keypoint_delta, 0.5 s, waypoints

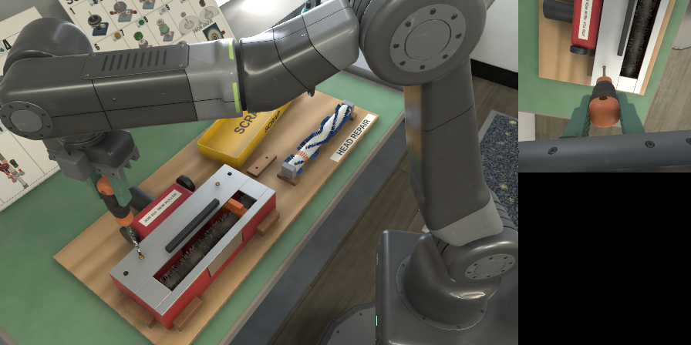R -234 474 398, 0 100 0, 93 0 -36, 31. Base. Camera 1600, -3 74 67, 100 3 0

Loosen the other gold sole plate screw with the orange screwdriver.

R499501500545499525454499478 B500500500
